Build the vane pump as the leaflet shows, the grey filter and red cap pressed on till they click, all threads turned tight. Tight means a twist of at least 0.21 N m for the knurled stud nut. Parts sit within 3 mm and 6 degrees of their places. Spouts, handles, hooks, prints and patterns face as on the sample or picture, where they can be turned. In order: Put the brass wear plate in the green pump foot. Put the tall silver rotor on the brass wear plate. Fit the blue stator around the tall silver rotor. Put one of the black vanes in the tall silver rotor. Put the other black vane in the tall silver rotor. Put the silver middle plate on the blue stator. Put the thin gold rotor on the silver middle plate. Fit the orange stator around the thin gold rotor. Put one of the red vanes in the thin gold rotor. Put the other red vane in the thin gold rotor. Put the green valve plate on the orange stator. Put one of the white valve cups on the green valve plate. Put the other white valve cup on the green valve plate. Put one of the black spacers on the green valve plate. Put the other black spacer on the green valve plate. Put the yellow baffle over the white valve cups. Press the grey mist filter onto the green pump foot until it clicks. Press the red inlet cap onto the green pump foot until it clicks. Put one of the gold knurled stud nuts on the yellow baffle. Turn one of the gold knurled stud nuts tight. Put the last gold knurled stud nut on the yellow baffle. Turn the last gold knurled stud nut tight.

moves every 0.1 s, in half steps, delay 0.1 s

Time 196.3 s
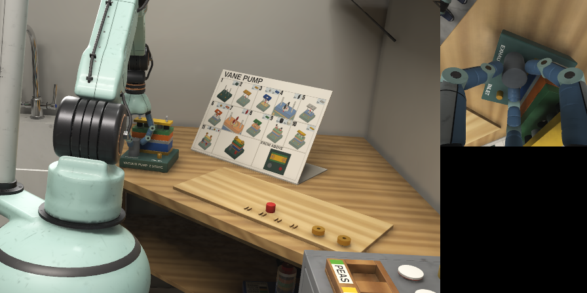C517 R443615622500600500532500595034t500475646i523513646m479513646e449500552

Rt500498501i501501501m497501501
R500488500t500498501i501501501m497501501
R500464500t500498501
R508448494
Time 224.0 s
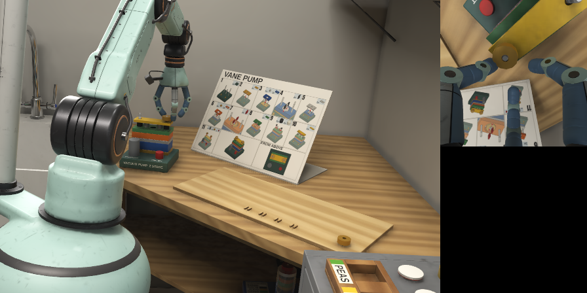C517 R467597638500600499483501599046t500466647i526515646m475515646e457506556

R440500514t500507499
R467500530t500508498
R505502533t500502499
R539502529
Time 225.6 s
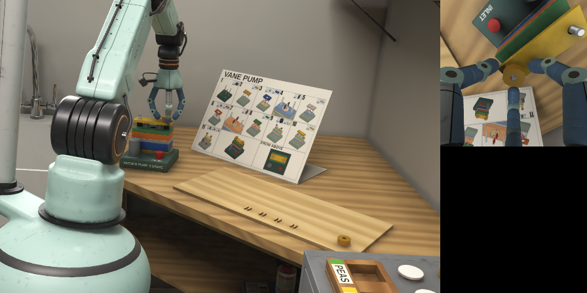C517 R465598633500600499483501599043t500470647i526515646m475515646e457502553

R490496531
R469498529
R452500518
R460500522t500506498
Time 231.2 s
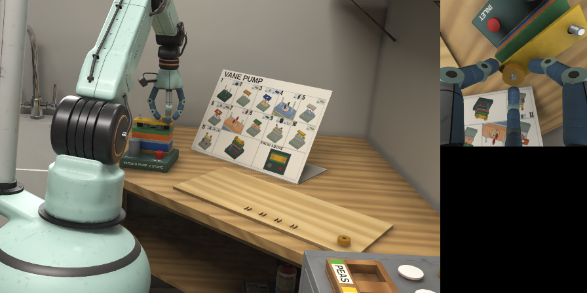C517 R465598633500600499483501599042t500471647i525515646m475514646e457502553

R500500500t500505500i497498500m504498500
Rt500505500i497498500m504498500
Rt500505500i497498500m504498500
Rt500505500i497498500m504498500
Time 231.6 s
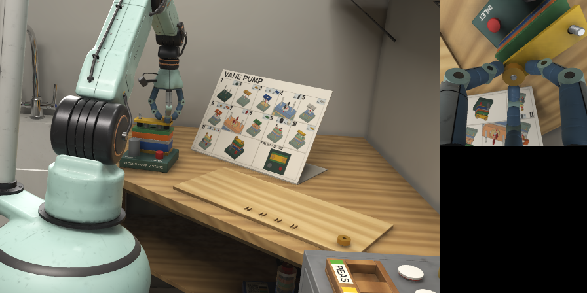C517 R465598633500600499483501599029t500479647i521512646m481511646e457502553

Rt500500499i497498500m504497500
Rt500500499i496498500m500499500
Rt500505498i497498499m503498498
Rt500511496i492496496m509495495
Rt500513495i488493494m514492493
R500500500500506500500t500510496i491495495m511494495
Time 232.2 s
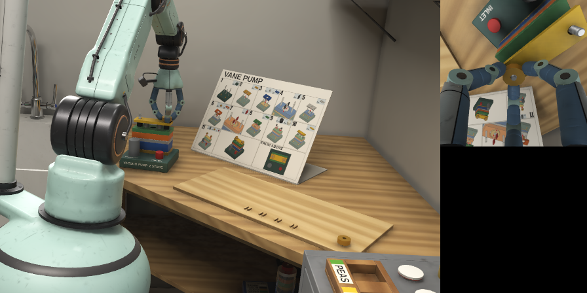C517 R465598633500600499483501599024t500481646i518511646m483510646e457502553

R500500500500536500500
R500502500500568500500m510493495
R498502501500592500500i490495495m509491495
R498500501500606500500t500511496i488496495m508488495
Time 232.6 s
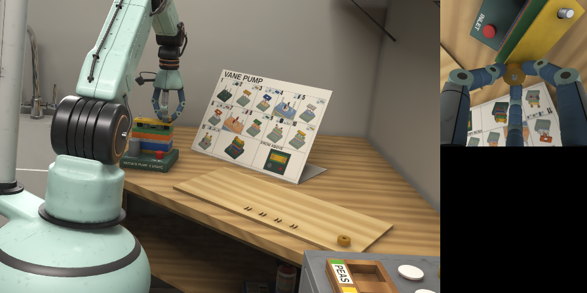C517 R465598633500600499519501598023t500481646i519509646m486513646e457502553

R498500501500612500500t500512495i486496494m509486494
R498500501500614500500t500513495i485496494m509485493
R498500501500614500500
R499500503502612499500i485497494m508484493
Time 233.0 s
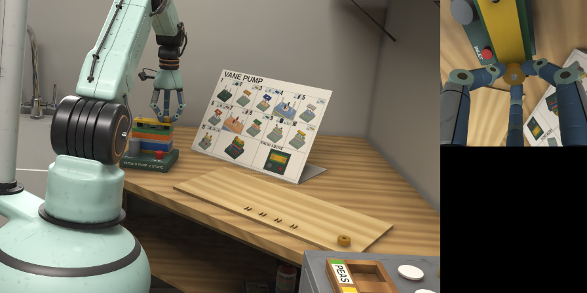C517 R465598633500600499585501553023t500481647i519508645m487513646e457503553

R499500503502604499500t500513494i484498494m507482493
R499500503502588499500
R501500502500552500500i484501494m510485492
R502500499i484504494m510483492
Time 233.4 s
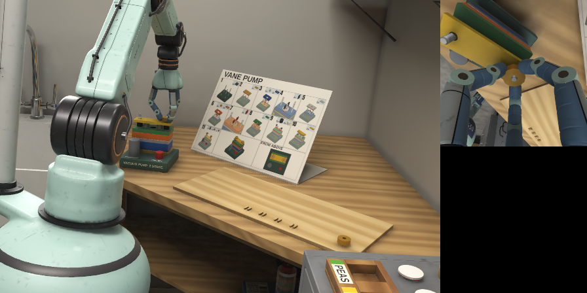C517 R465598633500600499599500485022t500482646i519504645m485513646e457503553

Ri483506495m509481492
hold
R502500499500506500500i483508495
R502500499500524500500
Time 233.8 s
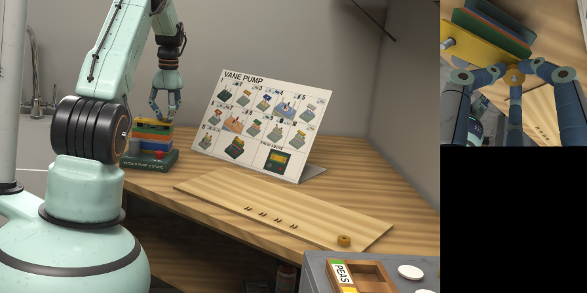C517 R465598633500600499599500483022t500482646i519504645m485513646e457503553

R502500499500546500500
R502500499500564500500
R502500499500572500500
R502500499500568500500
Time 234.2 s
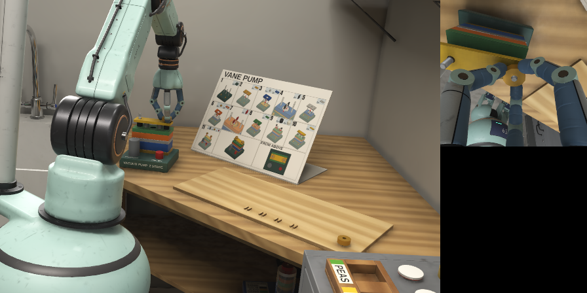C517 R465598633500600499586500450022t500482646i519504645m485514646e457503553

R502500499500558500500
R502500499500536500500
hold
hold
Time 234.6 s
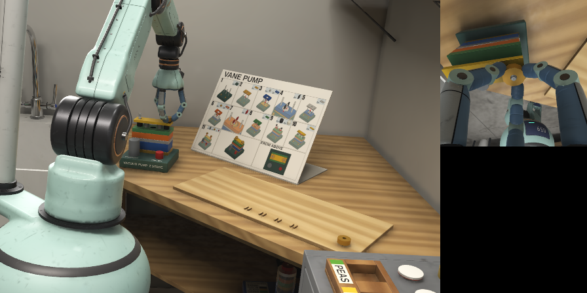C517 R465598633499600499565499424023t500480647i516512645m487514646e457503553

Rt501514494i487498494m506479492
Rt501511496i490498496m507487494
Rt500504499i497499499m502495499
Rt500499500i501500500m499500500
Rt500497500i502502500m496501500
Rt500496500i503503500m495501500
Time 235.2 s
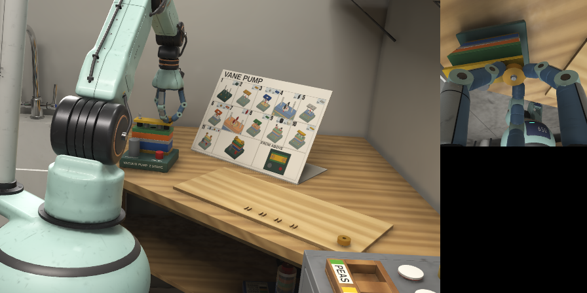C517 R465598633499600499565500424025t500479647i517513646m487516646e457503553

Ri503502500
Ri501500500
Rt500498499m498499500
R501496497t500499499i501499500m497498500
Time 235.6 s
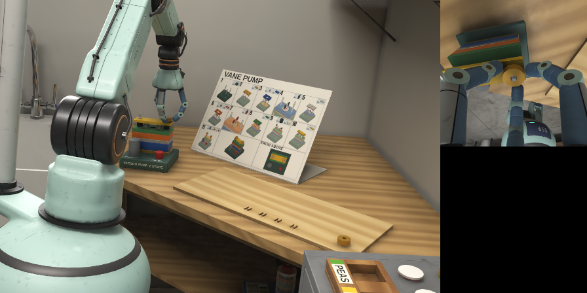C517 R465598633500600499565499424032t500475647i519514646m482517646e457503553

R502480496i502499501m496497501
R508466490500498500500i502499501
R528466469500492500500m498498500
R550474445500486500500i501499500m499499500
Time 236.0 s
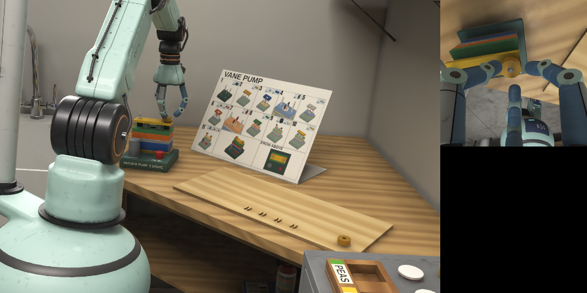C517 R467593631500600499566500425034t500474646i521513646m479514647e458501551

R571486423500480500500
R583496408500476500500
R586502403499474498500
R586506403499474498500
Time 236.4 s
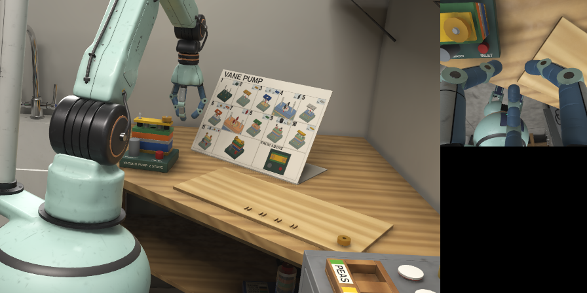C517 R483591614499600500577500436034t500474646i522513646m478513647e462492540

R586508403499476498500
R586510403499476498500
R586514403497474499500
R586514403497474499500
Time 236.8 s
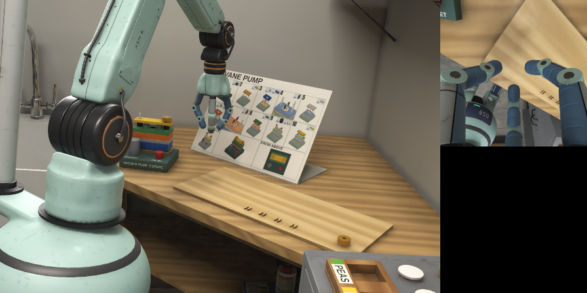C517 R504593591500600500589500454034t500474646i522513646m478513647e468485526

R586516406499476498500
R586518403499476498500
R586518406499474498500
R586518406499474498500
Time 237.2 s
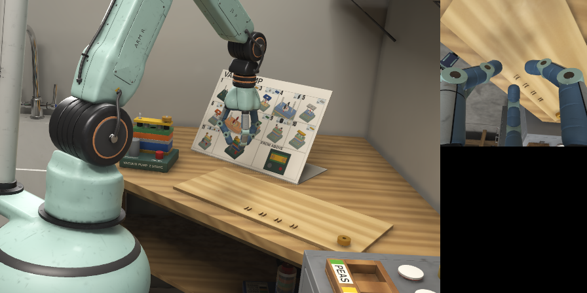C517 R521596573500600500595500468034t500474646i522513646m478513647e472484520

R586522406499476498500
R585522404497476499500
R586524406497474499500
R586526406499474498500
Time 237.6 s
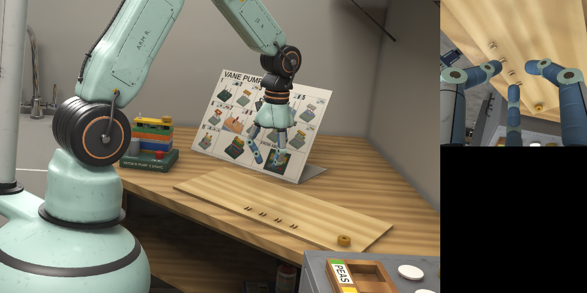C517 R540601552499600500599501487034t500474646i522513646m478513647e480486516

R584528407499476498500
R584528407499476498500
R584532407499476498500
R584536407499476498500
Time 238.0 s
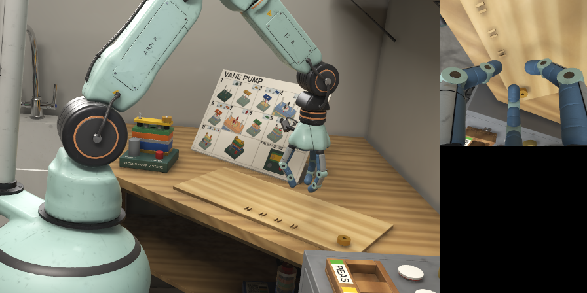C517 R559607532499600501600501506034t500474646i522513646m478513647e492490511

R580542415499476498500
R573546422499478498500
R550544445499486498500
R529538468499492498500
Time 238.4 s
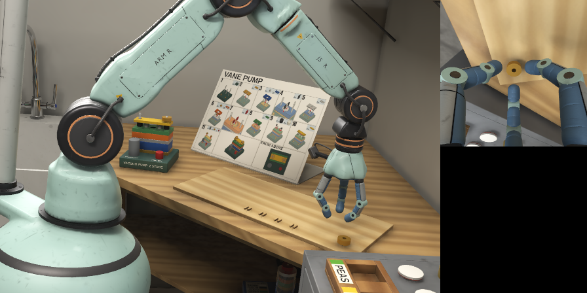C517 R575616514499600501598501522034t500474646i522513646m478513647e506499505

R513520487
R505506497499498498500
hold
hold
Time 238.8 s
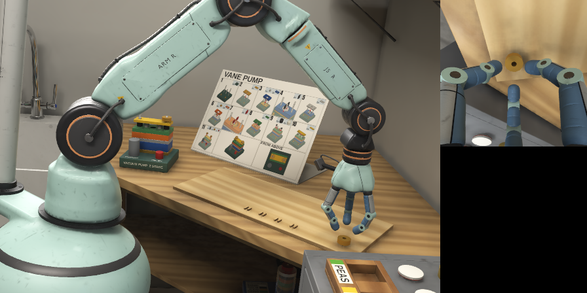C517 R578620511500600500597500525034t500474646i522513646m478513647e510503504

R499514503t500498500i502501500m498501500
R499526503
R501530502
R500528500
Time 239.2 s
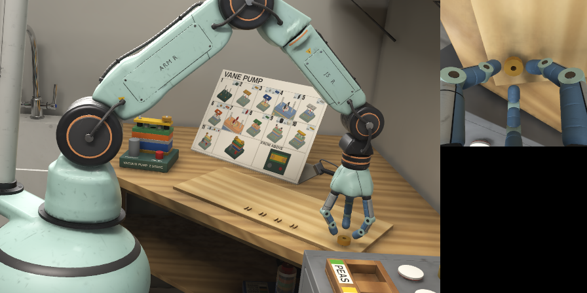C517 R578624511500600500597500525038t500473646i523514646m477514647e512505504

R500526500
R500522500
R500512500
hold
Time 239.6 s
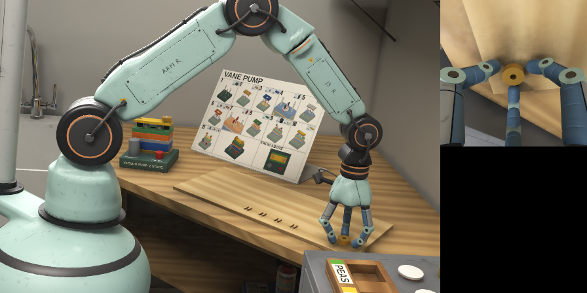C517 R578629511500600500597500525038t500473646i524514646m476514647e514507504

hold
Rt500505500i496498500m504497500
hold
Rt500505500i496498500m504497500
Rt500505500i496497500m505497500
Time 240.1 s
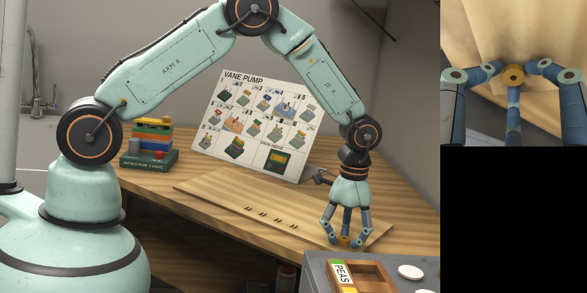C517 R578629511500600500597500525031t500477646i521512647m479512647e514508504

Rt500505500i496497500m505497500
Rt500505500i496497500m505497500
Rt500503499i496498499m505498498
Rt500509495i489494494m512493493
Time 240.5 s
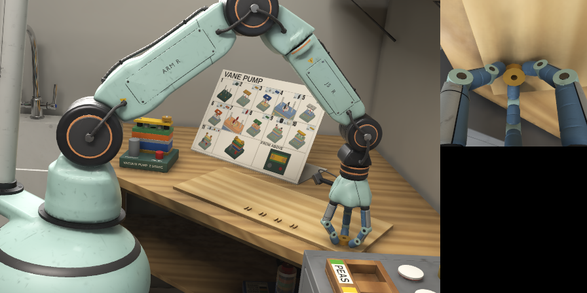C517 R578629511500600500597500525025t500480647i518510647m482510648e514507504

Rt500515492i482489489m519489488
Rt500514494i482490490m517490490
R500496500t500510496i486492493m514492493
R498476501500498500500
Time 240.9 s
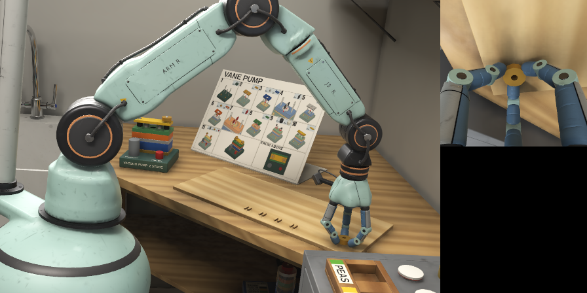C517 R578629511500600500597500525022t500481646i518510646m483509646e514508504

R493456507500494500500
R471442529500474500500t500511495m514493493
R447438553498452501500
R429444570497436499500t500512494i484491491m516492492
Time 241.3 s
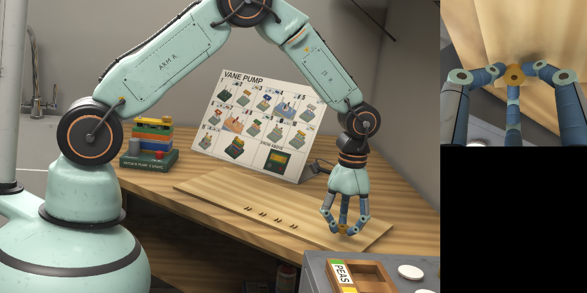C517 R575621514500600500594500533023t500481646i518510646m483509646e509502505

R417452581500424500500t500514493i482490489m518491490
R410458588501418502500t500515493i480489488m519489489
R411466587498420501500
R410470588498418501500
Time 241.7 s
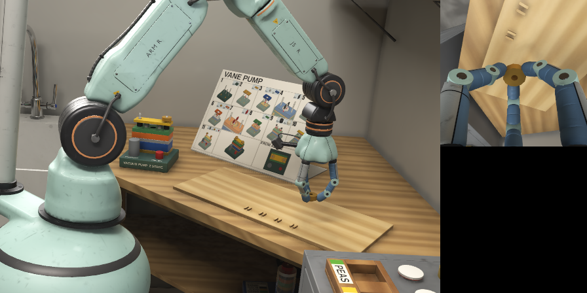C517 R555609533501600500557500582022t500481646i517510646m483509646e490489512

R408470592499416503500m520490489
R408472592499416503500
R408476592501416502500
R408478589501416502500
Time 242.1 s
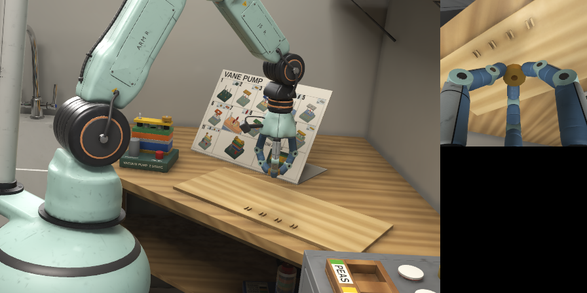C517 R535603552501600499498501600022t500481646i517510646m483509646e477484515

R408478592499414503500
R408480592499416503500
R409480591501416502500
R408480592501414502500
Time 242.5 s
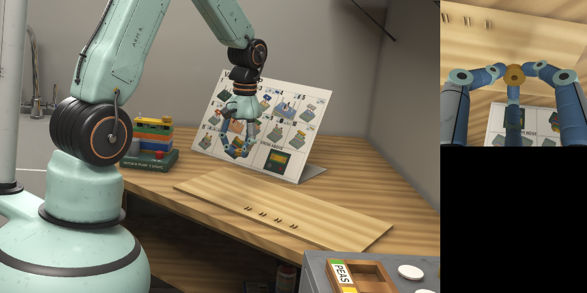C517 R517598569501600499444501583022t500481646i517510646m483509646e470483518

R406482593501416502500
R404484594499414503500
R406484593499414503500
R408484592501416502500
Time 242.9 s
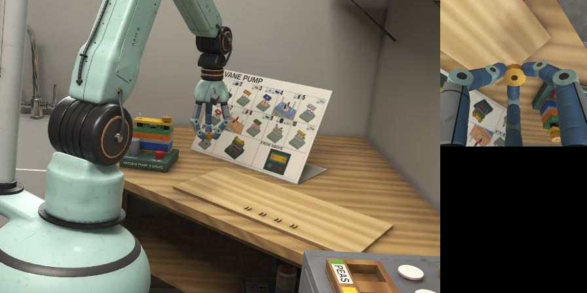C517 R493594590500600499403501525022t500481646i517510646m483509646e464484525

R408484592501416502500
R408486592501416502500
R406486593501414502500
R408486592501414502500
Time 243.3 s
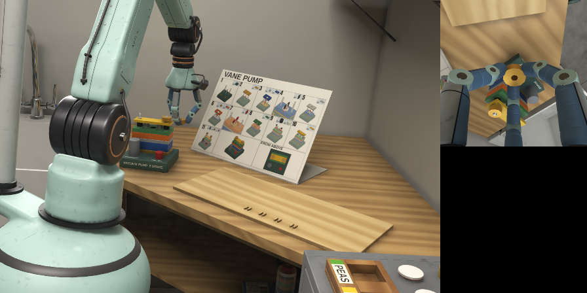C517 R475591607500600499405500469022t500481646i517510646m483509646e460487533

R408486592501416502500
R408488589501418502500
R415490582501424502500
R434492564501440502500
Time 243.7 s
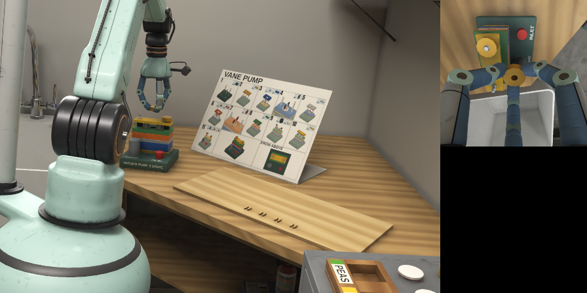C517 R455588627500600499442499418022t500481646i517510646m483509646e453495546

R459496542501460502500
R480498521501480502500
hold
hold
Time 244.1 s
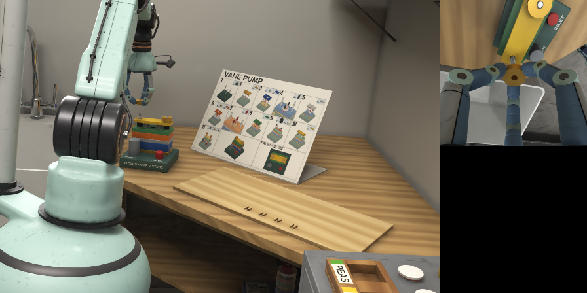C517 R444587637500600499472499404022t500481646i517510646m483509646e448501553

hold
R501520502
R499538503
R498538501
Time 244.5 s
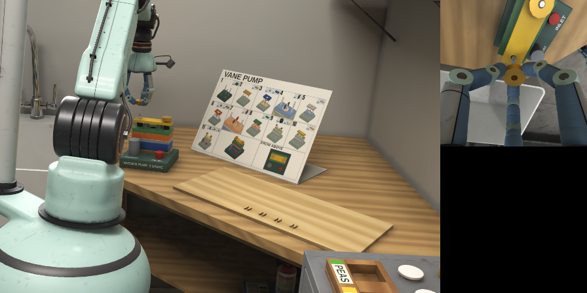C517 R444590637500600499472499404022t500481646i517510646m483509646e448502554

R500526500
R502512499t500512494i483489490m517493491
R500504500t500510495i486491492m514495493
hold
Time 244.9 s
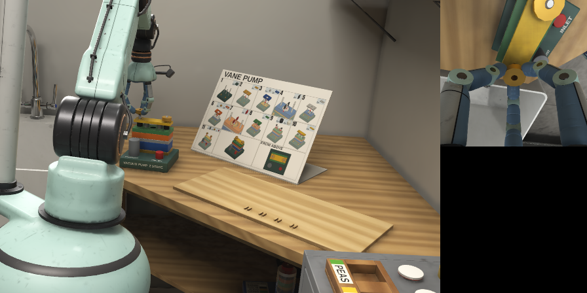C517 R444594637500600499472499404022t500481646i517510646m483509646e449503555

Rm514494493
R500502500t500510496
R500510500
R502516499500504500500
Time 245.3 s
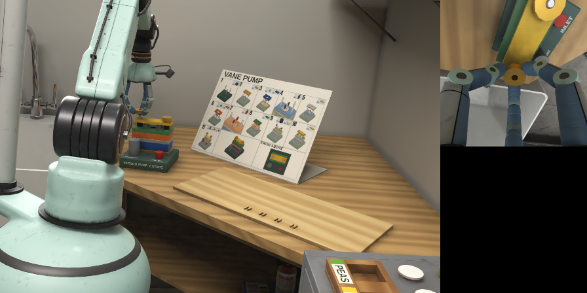C517 R444595637500600499472499404023t500481646i518510646m484510646e448503555

R502512499500532500500
R502504499500564500500t500511495i484492492m514492493
R502502499500586500500t500513494i482491491m516491492
R502502499500598500500t500515493i480490489m518490490
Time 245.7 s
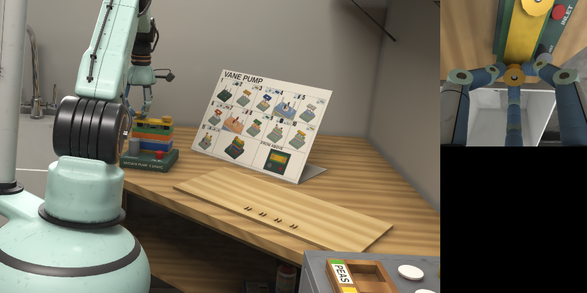C517 R444597637499600499443499418023t500481646i518509646m484510646e449504555

R501502497500604500500m519490489
R501502497500604500500
R499502498498604501500i480489489
R499502498498604501500
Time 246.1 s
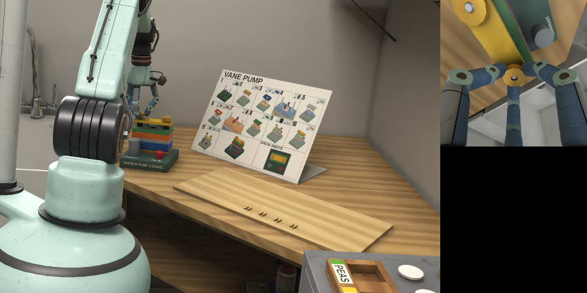C517 R444597637500600500404500471022t500481646i517510646m484510646e449503555

R499502498500604500500
R499502498500606500500
R499502498500604500500
R500502500498602501500
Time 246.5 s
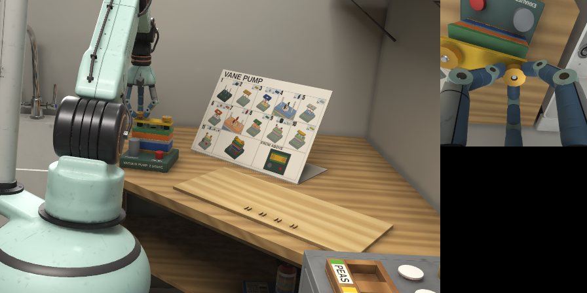C517 R444597637500600500417500556022t500481646i517510646m484510646e448504555

R498502501498592501500
R498502501500578500500
R497502499500546500500
hold
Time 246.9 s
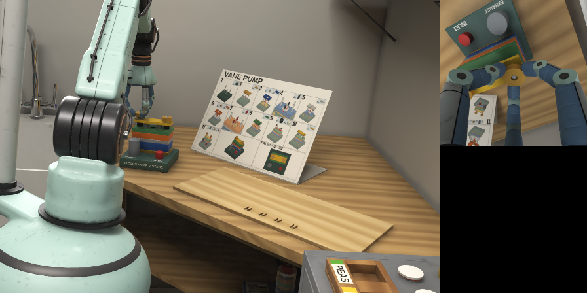C517 R444597637500600499462501592022t500481646i518509646m484509646e449504556

R498502501500502500500
hold
Rt500512495i484492492m514492493
Rt500504498i494497498m505497498
Rt500499500i501500500m499501500
